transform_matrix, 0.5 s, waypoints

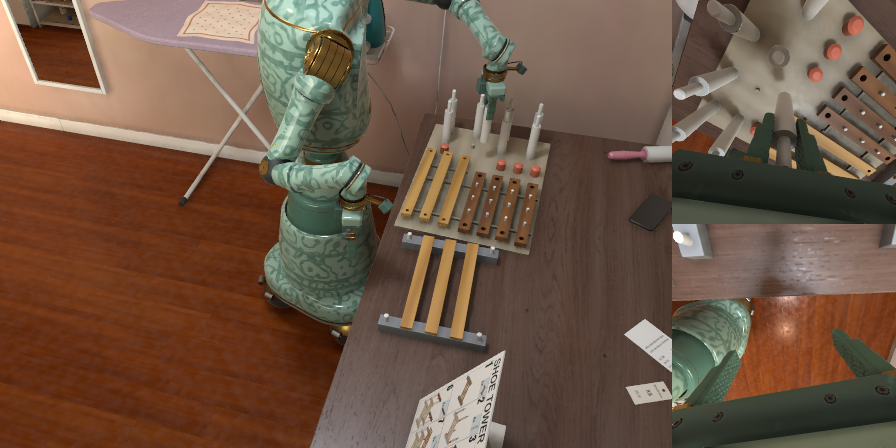R 139 -477 121, 0 0 -100, 0 -100 0, 110. L 506 17 180, 0 -1 -100, 15 -99 1, 25. Base. Camera 247 -1642 1305, -9 71 -70, 99 10 -3
right matrix: 1.000 0.001 -0.001 0.139 0.001 -1.000 -0.001 -0.477 -0.001 0.001 -1.000 0.121; gripper: 0.110
left matrix: 0.988 0.152 0.002 0.506 0.152 -0.988 -0.010 0.017 0.000 0.010 -1.000 0.180; gripper: 0.025
base: 0.000 0.000 0.000

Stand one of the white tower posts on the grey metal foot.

right matrix: 1.000 0.001 0.000 0.139 0.001 -1.000 0.001 -0.479 0.000 -0.001 -1.000 0.120
left matrix: 0.989 0.149 0.004 0.505 0.149 -0.989 -0.007 0.016 0.003 0.007 -1.000 0.180; gripper: 0.000
base: 0.006 -0.049 -0.177
